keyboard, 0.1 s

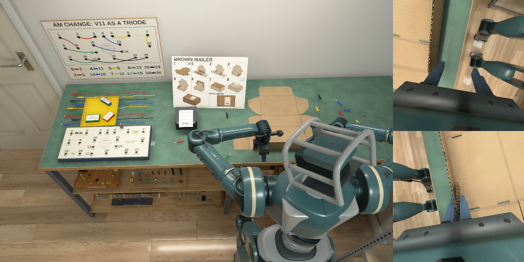R 540 1309 805, -50 87 3, 2 -2 100, 8. L 303 1283 740, 15 99 -5, -1 -5 -100, 64. Base. Camera 1360, -2 82 57, 100 2 0

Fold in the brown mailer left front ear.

R> x7 L> a4 f3 w15 l1
